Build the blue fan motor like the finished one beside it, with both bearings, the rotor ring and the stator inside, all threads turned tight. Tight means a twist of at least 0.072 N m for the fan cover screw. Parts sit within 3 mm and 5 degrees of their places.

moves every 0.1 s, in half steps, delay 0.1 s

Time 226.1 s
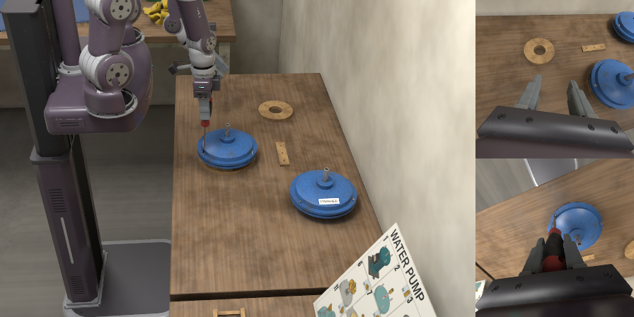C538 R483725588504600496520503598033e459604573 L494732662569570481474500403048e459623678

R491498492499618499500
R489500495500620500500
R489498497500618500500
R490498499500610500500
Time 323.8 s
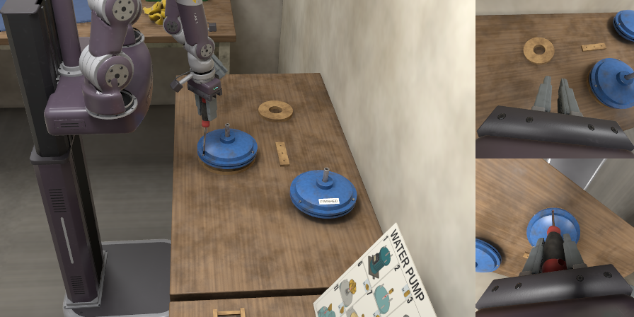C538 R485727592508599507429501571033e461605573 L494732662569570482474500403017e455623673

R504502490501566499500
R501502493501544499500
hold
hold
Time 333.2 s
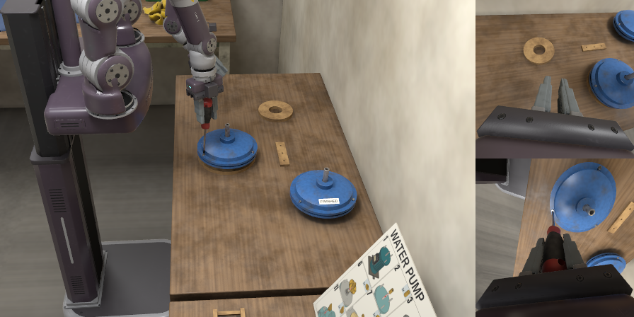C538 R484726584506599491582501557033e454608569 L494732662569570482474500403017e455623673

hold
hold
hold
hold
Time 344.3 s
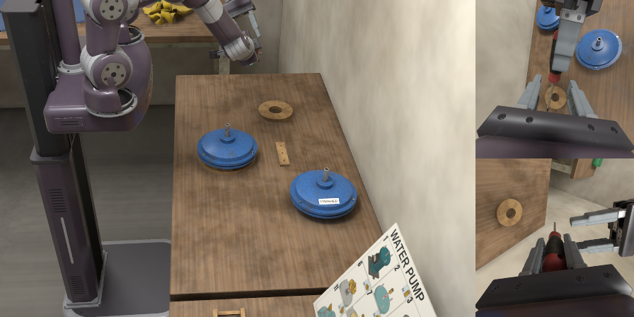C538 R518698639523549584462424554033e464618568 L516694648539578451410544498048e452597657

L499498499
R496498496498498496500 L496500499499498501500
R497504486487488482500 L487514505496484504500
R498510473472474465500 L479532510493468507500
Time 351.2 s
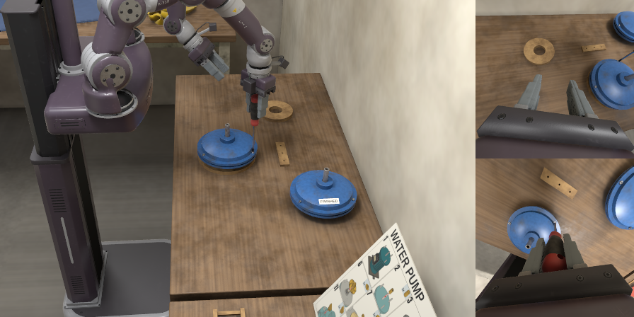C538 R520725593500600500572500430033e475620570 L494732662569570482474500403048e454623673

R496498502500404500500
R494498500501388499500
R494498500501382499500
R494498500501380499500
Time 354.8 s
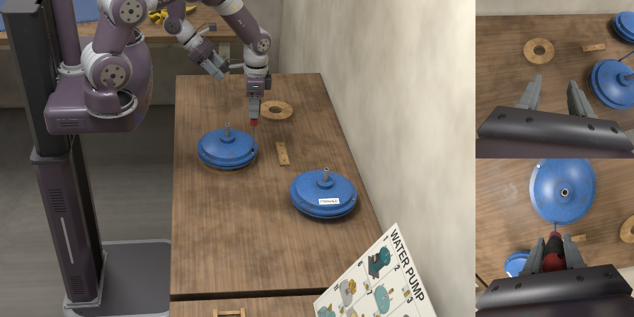C538 R518725592500600499510501599033e475618571 L494732662569570482474500403048e454623673

R503502503503622497500
R504502501501620499500
R506502500501618499500
R504502498501620499500
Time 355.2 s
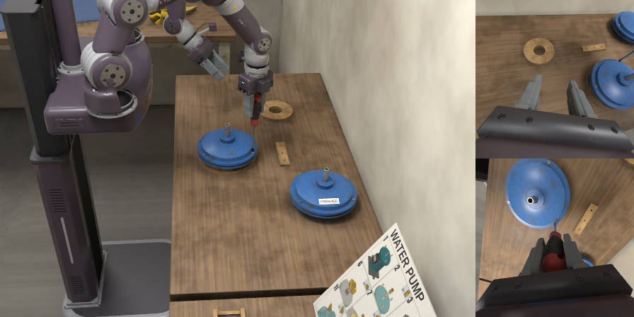C538 R519725593499600499583501555033e475619572 L494732662569570482474500403048e454623673

R504502496500620497500
R504502496500622497500
R503502494500622497500
R503502494499612499500
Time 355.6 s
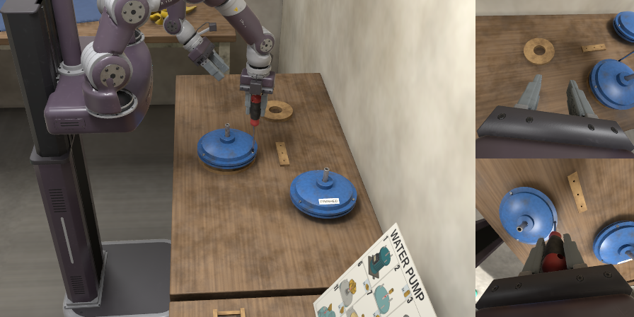C538 R520725593499600500596501471033e476619571 L494732662569570482474500403048e454623673

R501502496499572499500
R500502497499528499500
hold
hold
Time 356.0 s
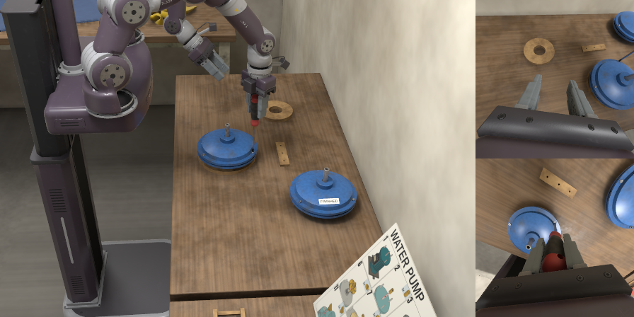C538 R521725593499600500568501427033e476619571 L494732662569570482474500403048e454623673

R498498496499494499500
R497494497499484499500
R499494499500458500500
R497496500500430500500
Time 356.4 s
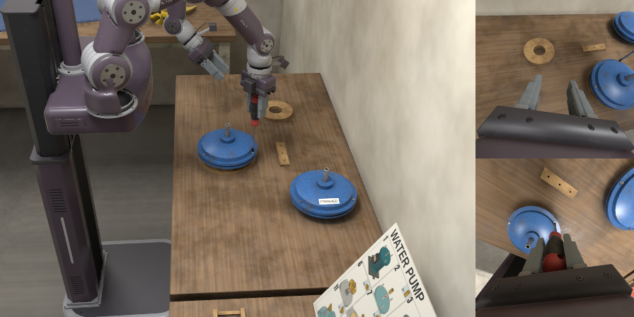C538 R521725593500600500572500431033e476619571 L494732662569570482474500403048e454623673

R494498500501406499500
R494498500501390499500
R494498500501380499500
R494498500500380500500
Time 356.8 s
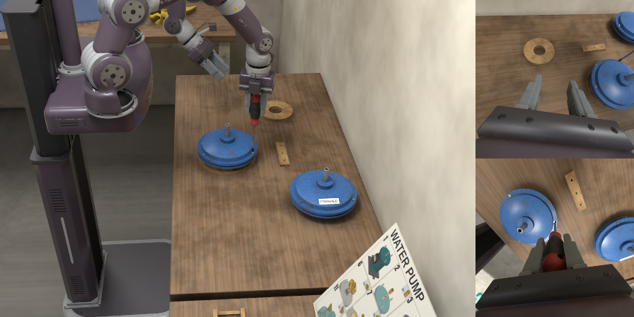C538 R520725593500600500599500489033e475618571 L494732662569570482474500403048e454623673

R496498499500380500500
R494498497501378501500
R494500497503380500500
R494500495503380500500
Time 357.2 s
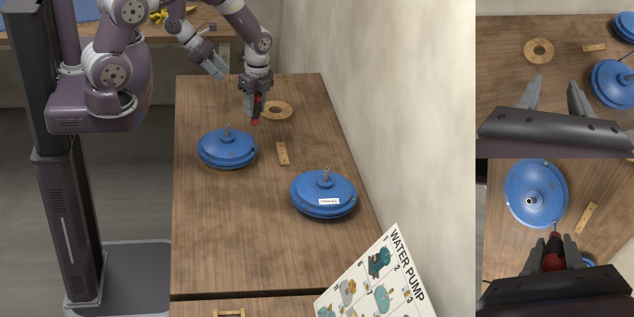C538 R519724593500600499572501570033e475618571 L494732662569570482474500403048e454623673

R496500496503378500500
R496498496503380500500
R498498496503380500500
R498498496503380500500
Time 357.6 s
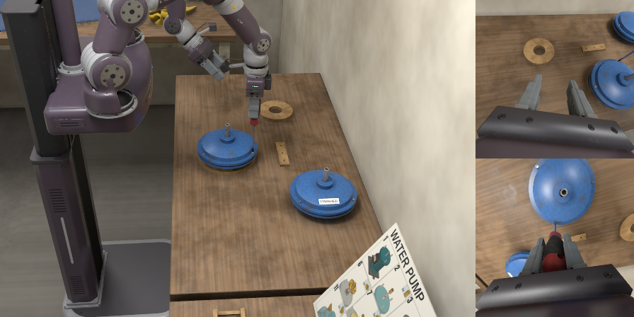C538 R518725592500600500491500600033e475617571 L494732662569570482474500403048e454623673

R500500494501378499500
R500500494503378500500
R501500496501378501500
R501500496501380501500
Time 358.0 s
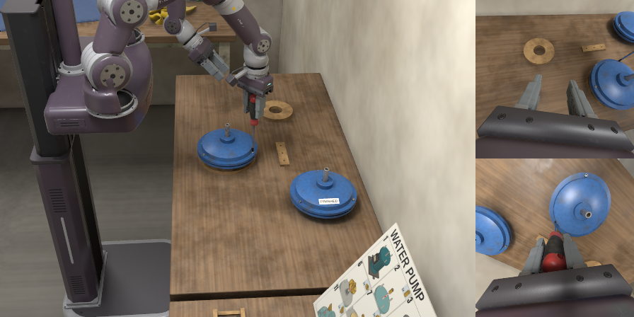C538 R519724591500600500417500556033e475617570 L494732662569570482474500403048e454623673

R500500497501380501500
R500500497501378501500
R501500499501380501500
R501500499501386501500
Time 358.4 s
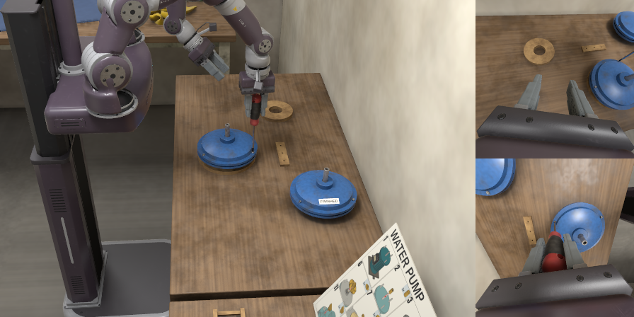C538 R520724591500600500404500472033e475617570 L494732662569570482474500403048e454623673

R499502499500428500500
R496506499500482500500
R494504497500544500500
R493504496500592503500
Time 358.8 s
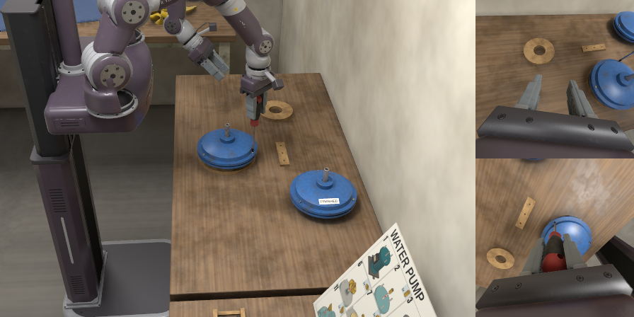C538 R520725591501600500431500427033e476618570 L494732662569570482474500403048e454623673

R491504497500614503500
R492504500500620503500
R492504500501622501500
R492504500501620501500
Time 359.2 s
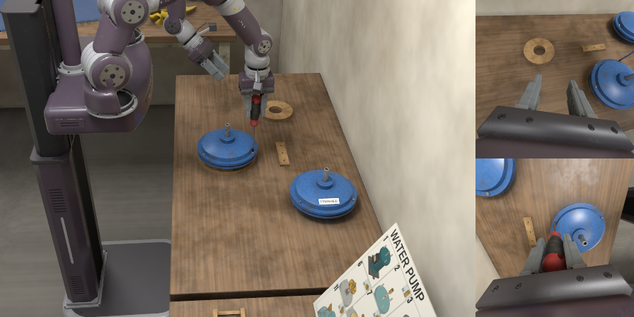C538 R519725591501600499400501494033e476617571 L494732662569570482474500403048e454623673

R492504503501622501500
R493504504501620501500
R496504504501620501500
R496504504503622500500
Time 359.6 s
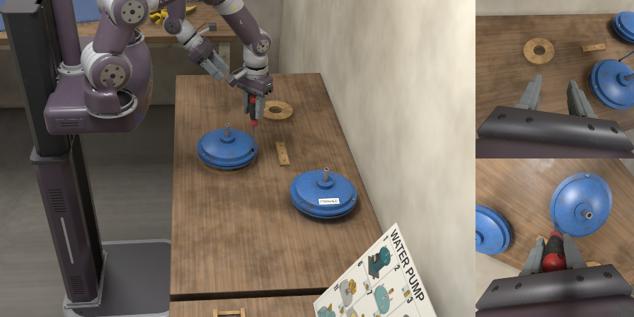C538 R518725591501600499423501564033e475617571 L494732662569570482474500403048e454623673

R497504506503620500500
R499504504503620500500
R502504504503620500500e499510499 Le501500501
R502504504501620499500
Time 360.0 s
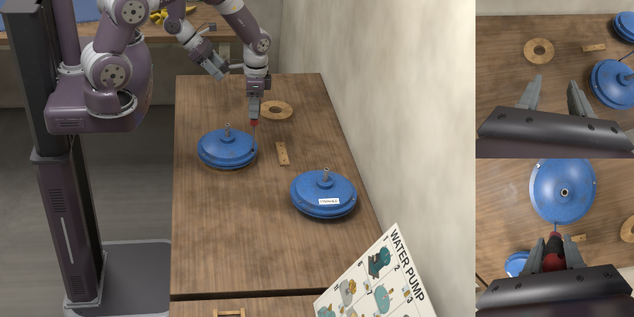C538 R518725592500600499511501599033e475617572 L494732662569570482474500403048e454623673

R503504503501620499500
R504504501503622497500
R506504500503620497500
R506504500500620497500
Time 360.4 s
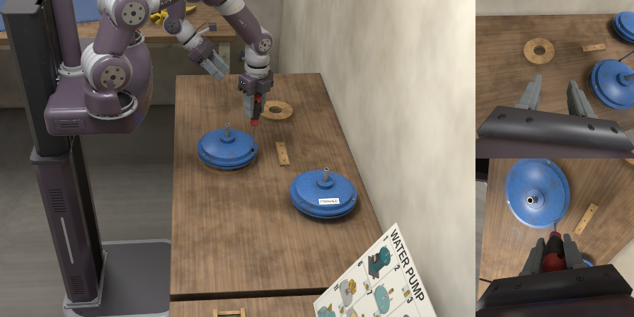C538 R519725593499600499577501564033e476619572 L494732662569570482474500403048e455623673

R504504498500622497500
R504504496500620497500
R503504494500622497500
R503504494499612499500
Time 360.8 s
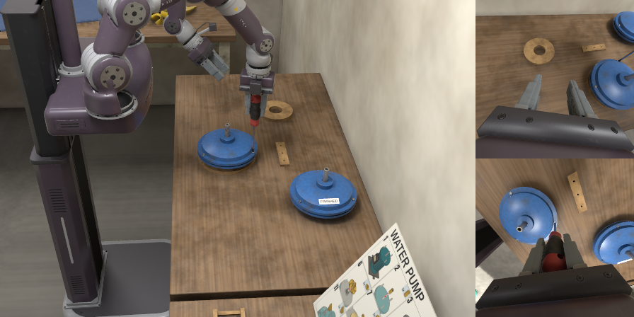C538 R520725593499600500596501472033e476619571 L494732662569570482474500403048e455623673

R501504496499572499500
R500502497499528499500
hold
R498502496
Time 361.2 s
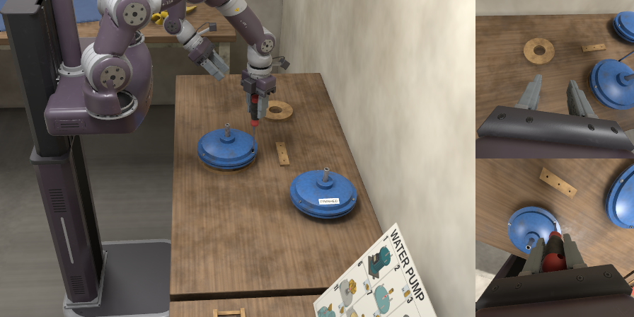C538 R521725593499600500568500427033e476619571 L494732662569570482474500403048e455623673

hold
R498498496500494497500
R499494499499484499500
R499494499500458500500
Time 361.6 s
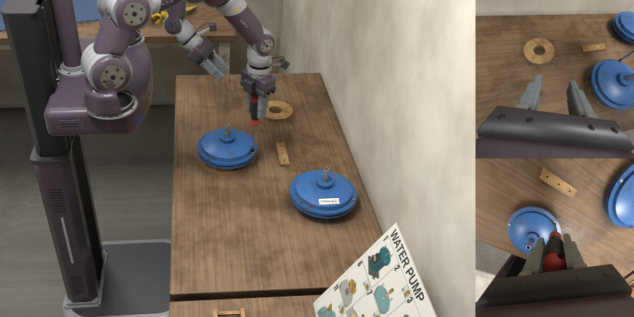C538 R520725593500600500569500428033e476619571 L494732662569570482474500403048e455623673

R497496500500432500500
R494498500501406499500
R494498500501388499500
R494498500500380500500
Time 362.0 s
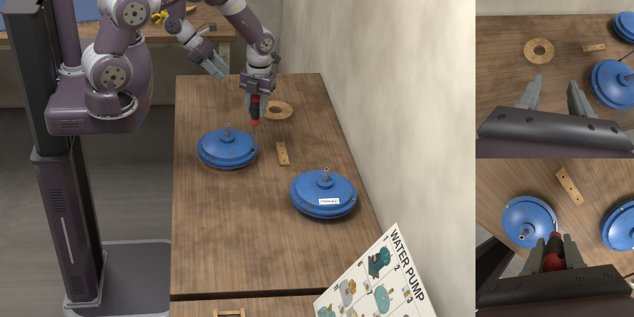C538 R520725593500600500590500457033e476618571 L494732662569570482474500403048e455623673

R494498500500378500500
R494500497501380501500
R494500497503380500500
R494500497503380500500
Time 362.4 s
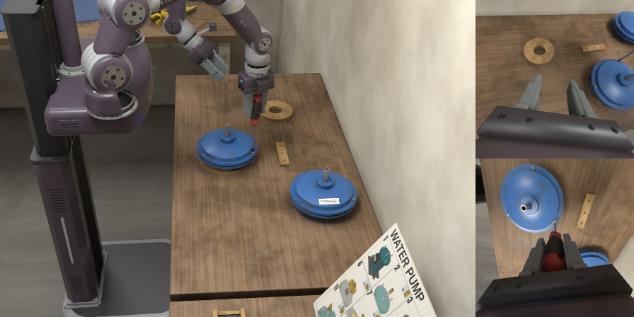C538 R519725593500600500591500543033e475618572 L494732662569570482474500403048e455623673

R494498497501380499500
R496498496503378500500
R496498496503380500500
R497498494503380500500
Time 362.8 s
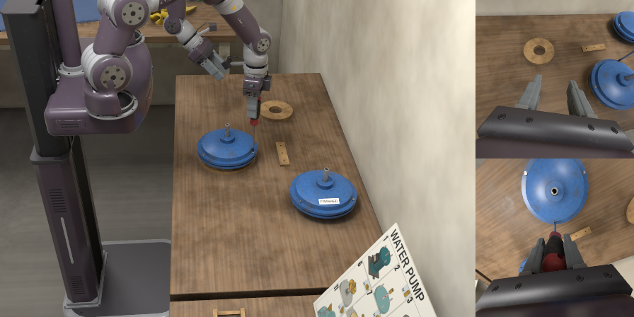C538 R518725592500600500513500599033e475617571 L494732662569570482474500403048e455623673

R498498496503380500500
R500500494501380501500
R500500494501378501500
R500500494503380500500
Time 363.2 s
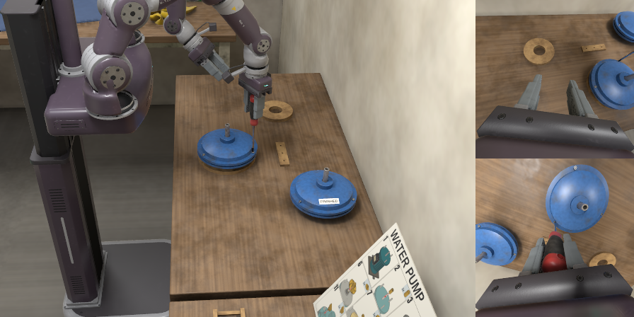C538 R519725591500600500432500573033e475617571 L494732662569570482474500403048e455623673

R500500497501380501500
R500500497500380500500
R500500497501380501500
R501500499501380501500
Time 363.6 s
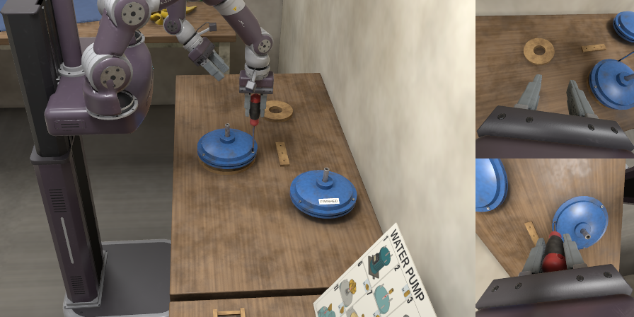C538 R519725591501600500400500493033e475617570 L494732662569570482474500403048e455623673

R501500499500388503500
R499502499500430503500
R497506497500480500500
R494506497500544500500
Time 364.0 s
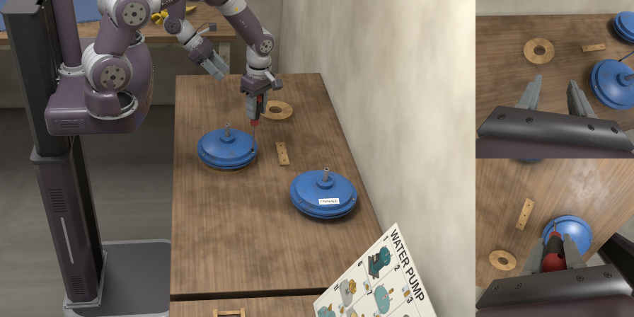C538 R520725591500600500431500427033e476618570 L494732662569570482474500403048e455623673

R491502497499592501500
R491502497500614503500
R493504499501620501500
R492504500501622501500
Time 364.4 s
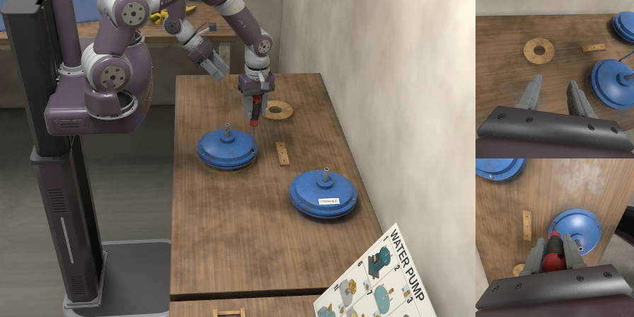C538 R520725591501600499408501462033e476618570 L494732662569570482474500403048e455623673

R493504502501622501500
R493504502501620501500
R494504503501620501500
R496504504503622500500
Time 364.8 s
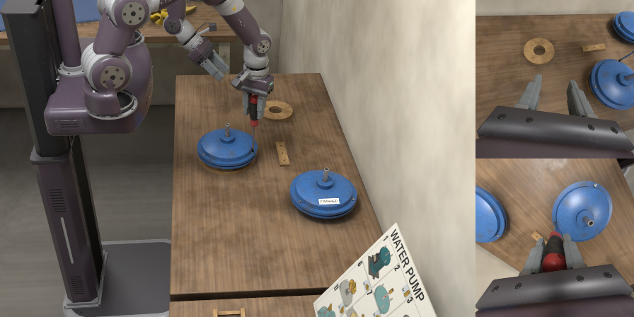C538 R519725591500600499417501555033e475617571 L494732662569570482474500403048e455623673

R497504506503624500500
R497504506503622500500
R500504506501622499500
R502504504501622499500
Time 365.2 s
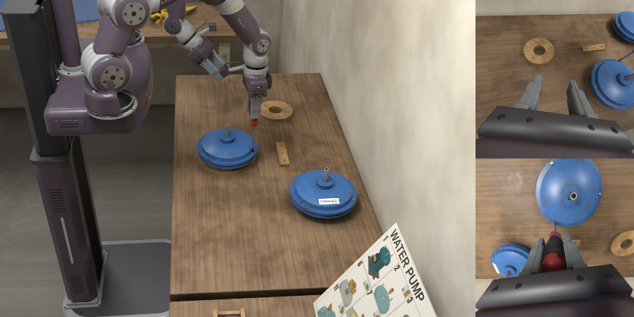C538 R518725592500600499489501599033e475617571 L494732662569570482474500403048e455623673

R502504504501622499500
R503504503503622497500
R504504501501622499500
R506504500501620499500
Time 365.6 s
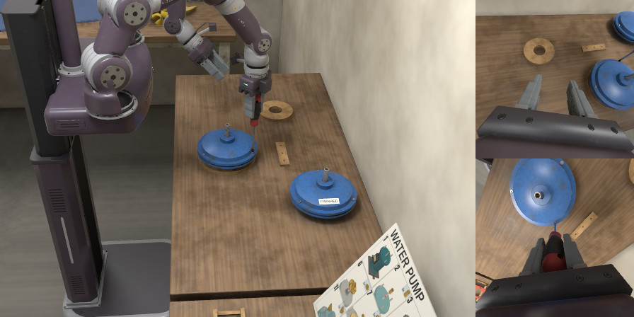C538 R519725593500600499569501572033e476618572 L494732662569570482474500403048e455623673

R504504498500622497500
R503504497500622497500
R504504496500622497500
R503504494500622497500
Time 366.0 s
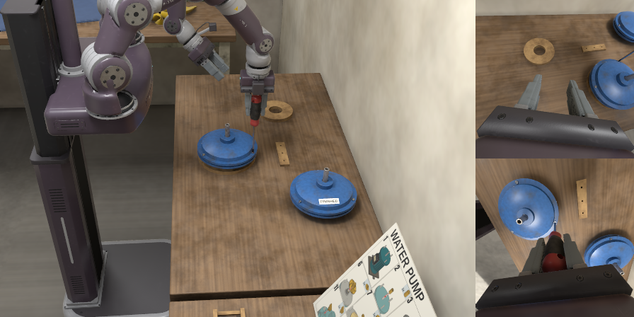C538 R520725593499600500600501494033e477618572 L494732662569570482474500403048e455623673

R503504494499616499500
R503504494499578499500
R501504496499534499500
hold
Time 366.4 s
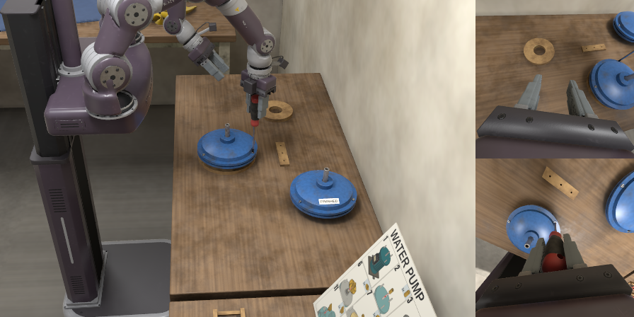C538 R521725593499600500571501430033e477618571 L494732662569570482474500403048e455623673

hold
R497504497500472497500
R499504499500444497500
R499504499500456500500
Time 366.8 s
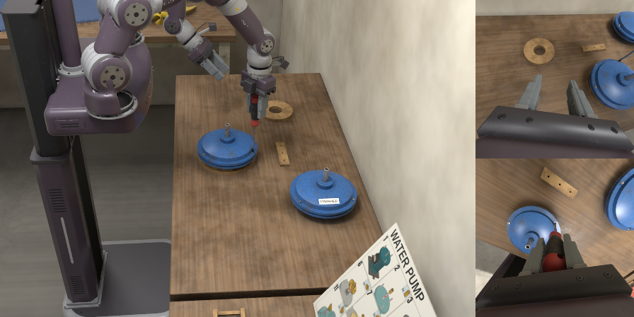C538 R520725593500600500575500433033e477618571 L494732662569570482474500403048e455623673

R500504497500482500500
hold
hold
R500504497499528499500
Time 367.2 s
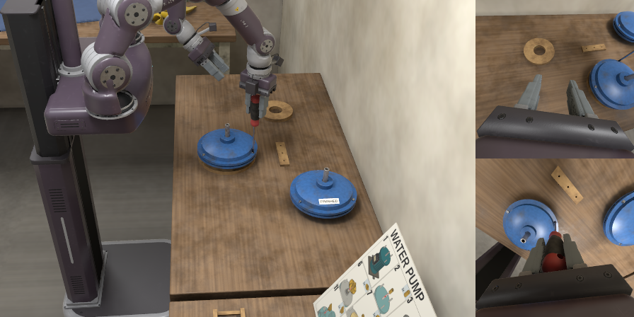C538 R520725593499600500586501448033e477618571 L494732662569570482474500403048e455623673

R501504496499554499500
R501504496499544499500
R498504496499520499500
hold
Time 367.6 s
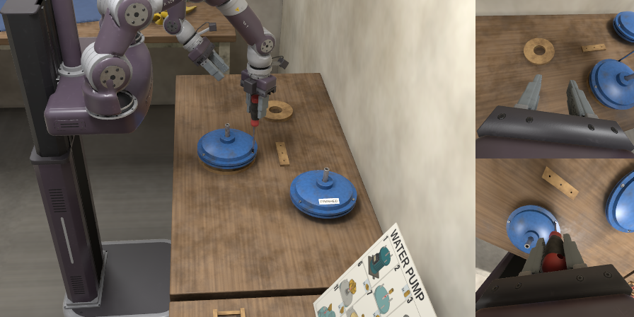C538 R521725593499600500573501431033e477618572 L494732662569570482474500403048e455623673

hold
R500504497500494500500
R500502497500484500500
R498496496499486499500
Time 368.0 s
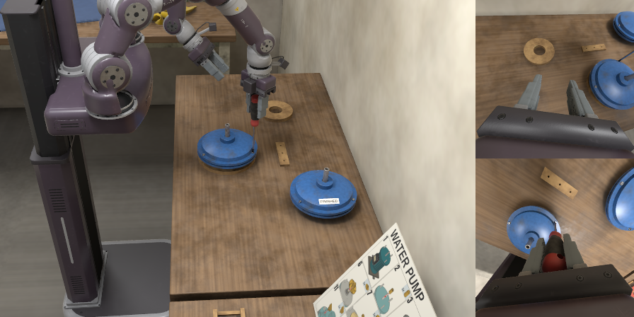C538 R521725593500600500571500429033e477618572 L494732662569570482474500403048e455623673

R498488496500494497500
hold
R499492499
hold
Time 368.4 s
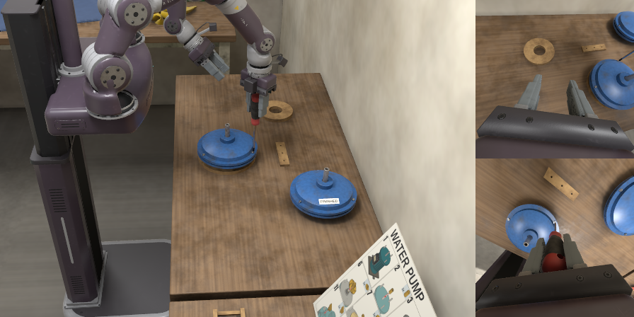C538 R521724592500600500576500435033e476617571 L494732662569570482474500403048e455623673

hold
R499490499500474500500
R499480499500444500500
R497472500500418500500
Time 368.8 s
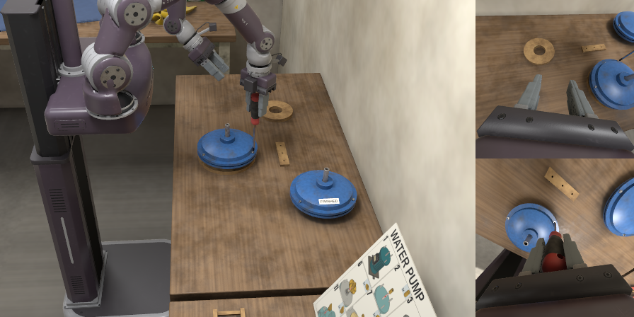C538 R521723593500600500581500441033e476617571 L494732662569570482474500403048e455623673

R493470502501400501500
R489474506501390501500
R488478510501386501500
R486480515500388500500
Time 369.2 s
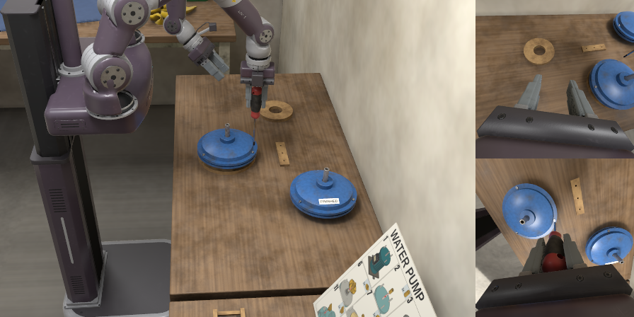C538 R520718594500600500600500506033e474614571 L494732662569570482474500403048e455623673

R484484517500388500500
R481488518501388501500
R479490519501386501500
R478492520500386500500
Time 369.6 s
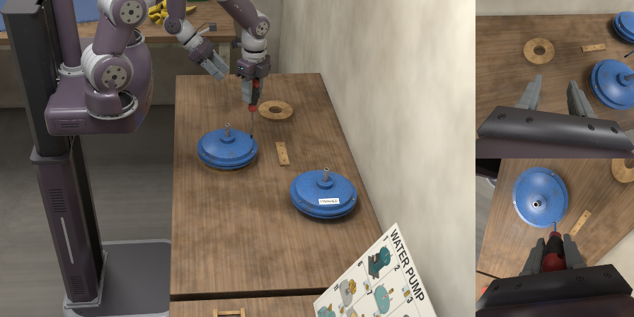C538 R516715597500600500563500578033e471612572 L494732662569570482474500403048e455623673

R478494523500386500500
R477494525501388501500
R475496526501388501500
R474498525501388501500
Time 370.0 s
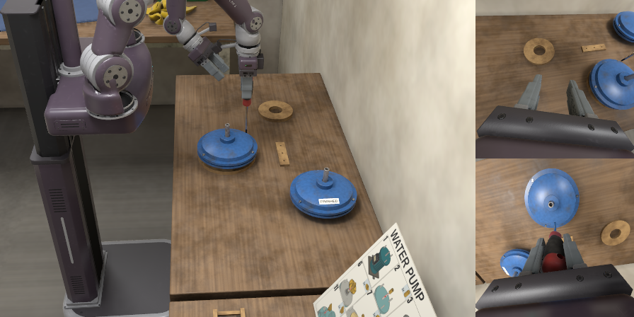C538 R512714603500600500484500599033e468610574 L494732662569570482474500403048e455623673

R474498525500386500500
R474498525500388500500
R474498525501388501500
R475500526501388501500
